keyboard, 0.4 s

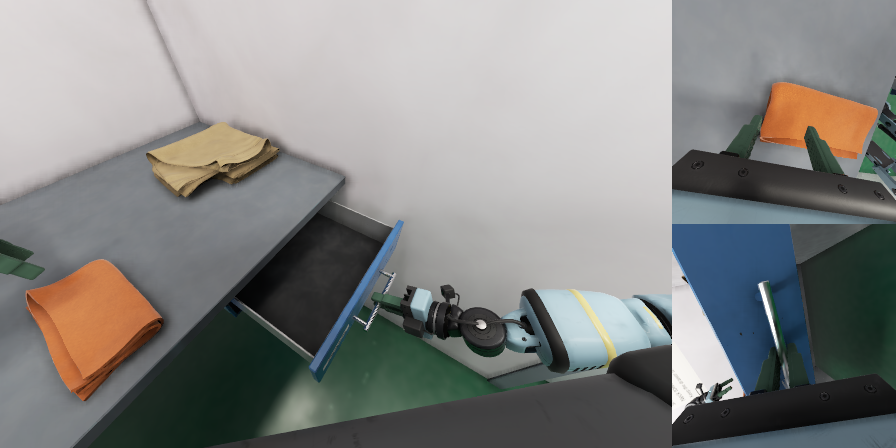R 102 517 222, -78 42 47, 36 91 -23, 12. L -510 314 198, 20 97 12, 84 -11 -53, 60. Base. Head -8 48. Camera 1235, 0 74 67, 100 0 0

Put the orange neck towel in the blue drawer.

R> x12 L> f29 w1 k1 l1
